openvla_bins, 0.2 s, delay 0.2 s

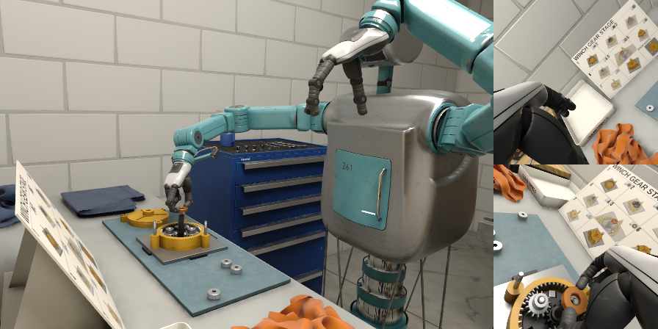R -179 130 1014, 12 99 11, -42 15 -89, 17, tips 17 24 107, 17 68 108, 6 45 62. L 159 -98 643, -4 98 18, 87 -5 49, 96, tips 15 12 123, 21 -106 124, 4 -106 125. Base. Camera 1226, 4 -98 -18

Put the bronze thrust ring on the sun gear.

128 128 128 128 127 128 4 128 128 128 128 128 128 128 128 128 128 128 128 128 128 128 255 128 128 128 128 128 128 128 128 128 128 128 128
